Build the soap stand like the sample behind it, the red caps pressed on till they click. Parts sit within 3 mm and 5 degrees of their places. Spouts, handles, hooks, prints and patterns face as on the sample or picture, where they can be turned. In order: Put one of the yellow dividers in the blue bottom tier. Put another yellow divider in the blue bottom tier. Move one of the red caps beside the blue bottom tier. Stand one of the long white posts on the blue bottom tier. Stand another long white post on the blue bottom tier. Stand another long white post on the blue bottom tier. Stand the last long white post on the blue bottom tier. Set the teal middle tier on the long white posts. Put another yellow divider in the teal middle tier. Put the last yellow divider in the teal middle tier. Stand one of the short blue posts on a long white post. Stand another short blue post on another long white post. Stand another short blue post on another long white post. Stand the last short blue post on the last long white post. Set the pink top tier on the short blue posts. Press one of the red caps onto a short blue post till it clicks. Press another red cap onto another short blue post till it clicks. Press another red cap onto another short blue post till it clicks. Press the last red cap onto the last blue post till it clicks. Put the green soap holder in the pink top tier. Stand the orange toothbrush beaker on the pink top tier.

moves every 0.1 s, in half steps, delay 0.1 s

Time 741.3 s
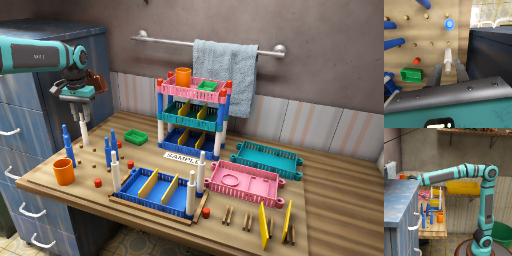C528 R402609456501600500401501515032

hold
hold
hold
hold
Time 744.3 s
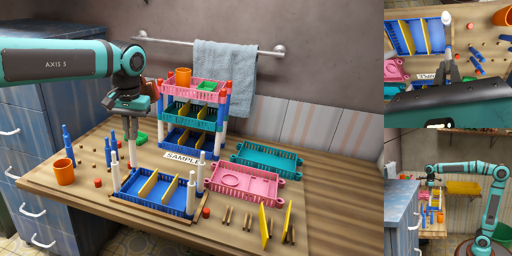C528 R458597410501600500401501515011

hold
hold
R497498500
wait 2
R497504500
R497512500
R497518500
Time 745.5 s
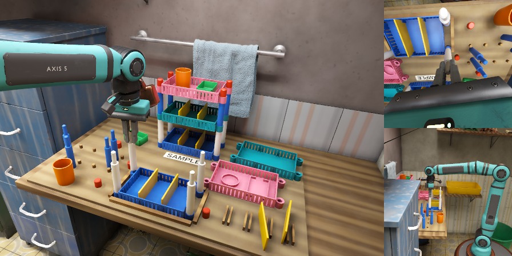C528 R458601410501600500401501515011

R499528499
R499528499
R500526500
R499520499
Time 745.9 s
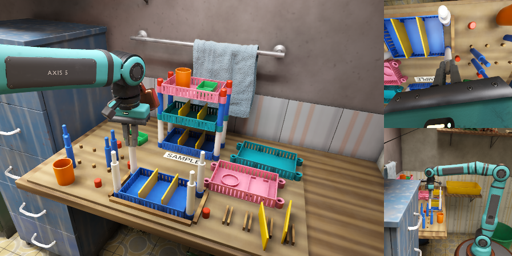C528 R458604410501600500401501515011

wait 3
R499510499
R499502499500500500510
hold
R499496499
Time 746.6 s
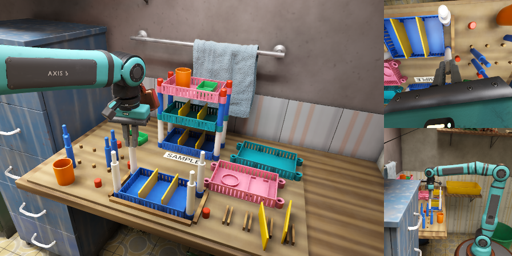C528 R458605410501600500401501515021

hold
hold
hold
hold
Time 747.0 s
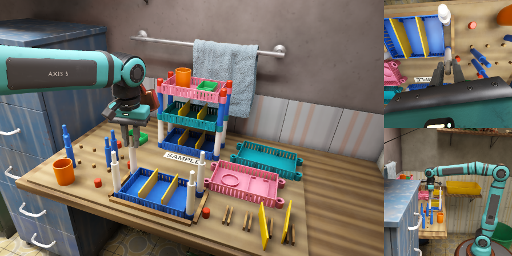C528 R458605410501600500401501515021

R499484499
R499470499
R499446499
R504430499500498500500
R528424497500488500500
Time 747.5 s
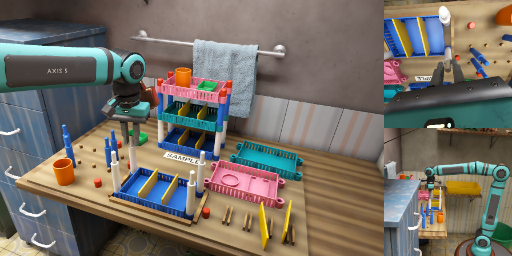C528 R458601410501600500401501515021

R559430495500474500500
R598454494500462500500
R622480493500456500503
R637502491500452500500
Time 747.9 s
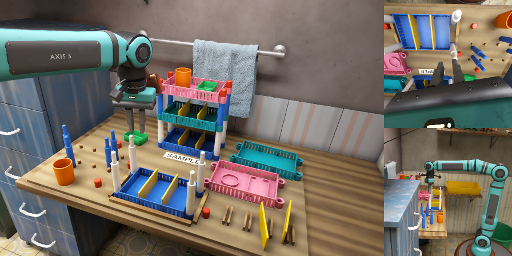C528 R464591410501600500400501505021

R642516490500452500500
R643522489500450500500
R642526487500450500500
R642528487500450497500
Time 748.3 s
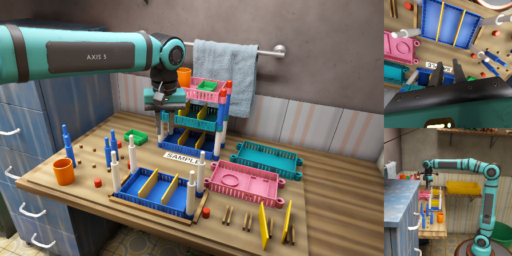C528 R486592409500600501402500480024

R642530487500450497500
R642528487500450497500
R640530489499450499500
R640530489499450499500
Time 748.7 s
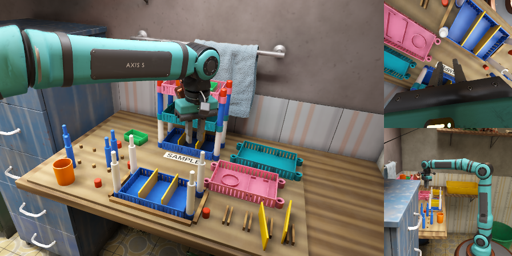C528 R508597408500600501411500455024

R640532491499452499500
R639534499500452500500
R637538506500452500500
R634542517500450500500
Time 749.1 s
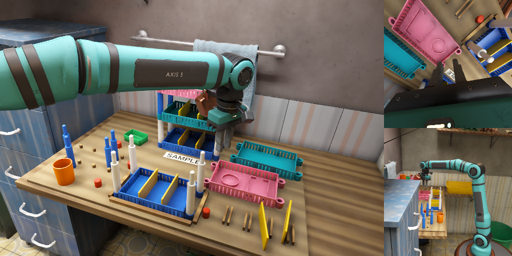C528 R529602406500600500426500433024

R631546528499450499500
R624550544500450497500
R615554558500452497500
R597554567501464499500
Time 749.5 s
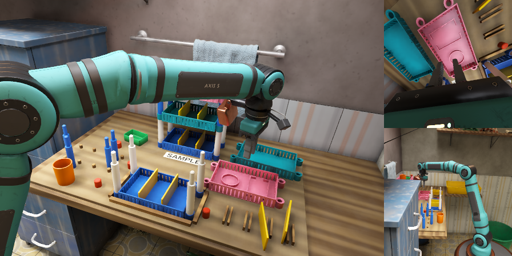C528 R550609410499600500446500416024

R580554567500478500500
R559550560
R541544547
R524534530
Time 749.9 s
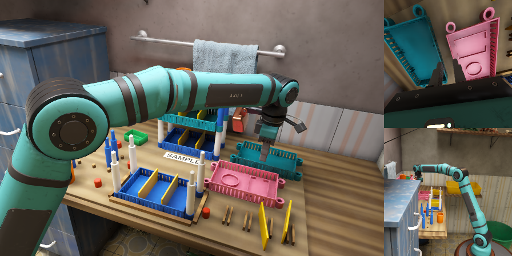C528 R564618420499600500460500408024

R510524516
R503512506
hold
hold
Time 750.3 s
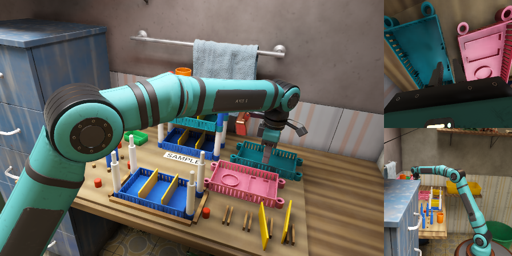C528 R567622424499600500460500408024

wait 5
R497496500
hold
hold
R496506499
R494518500
R494532500
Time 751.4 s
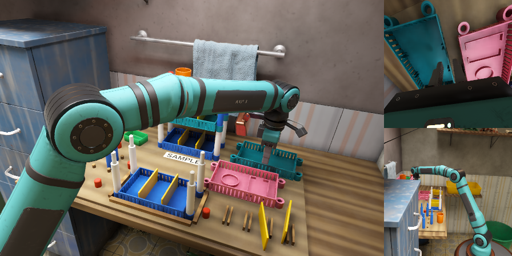C528 R567623424499600500460500408024

R496540499
R496540499
R499532499
R497518500
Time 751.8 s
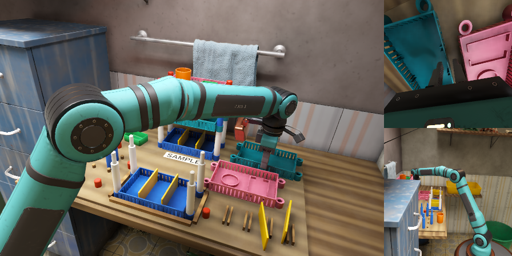C528 R567629424499600500460500408024

hold
hold
R497498500500500497476
hold
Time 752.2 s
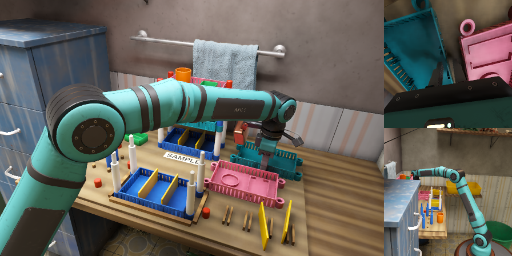C528 R567632424499600500460500408024

hold
R499496499500500500500
hold
hold
hold
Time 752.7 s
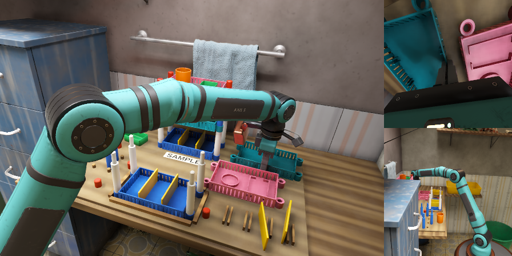C528 R567632424500600500460500408003

hold
R497482500
R496464499
R496436490
R493416479
R486398452
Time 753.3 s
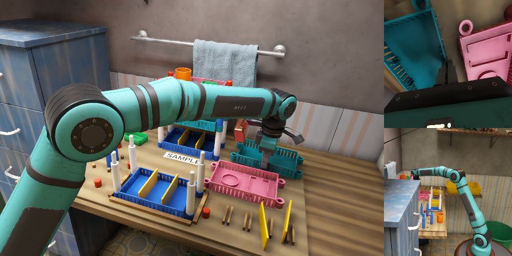C528 R567628424500600500460500408003

R479390428
R467392404501498499500
R456398392
R442406389
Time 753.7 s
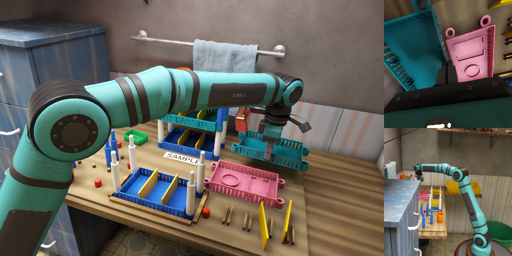C528 R565613415500600500460500408003

R426410396500498500500
R406416413500496500500
R388420431
R370428456500496500500
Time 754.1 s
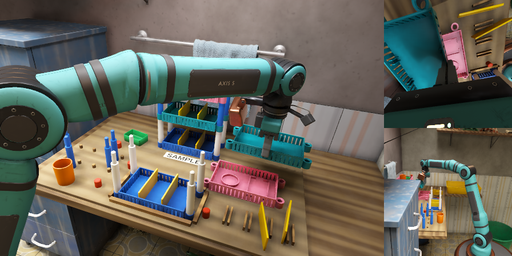C528 R555600399500600501462501408003

R359436473500496500500
R353446484500496500500
R350454487500496500500
R347464484
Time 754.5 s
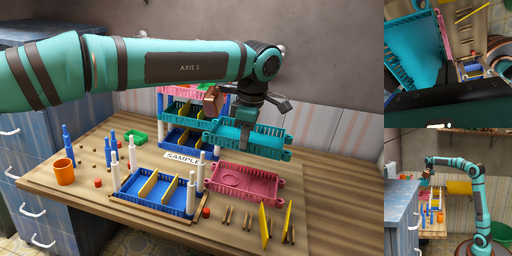C528 R535590393500600500464500407003

R345472479500496500500
R346480469
R348486462500496500500
R351492453501496501500
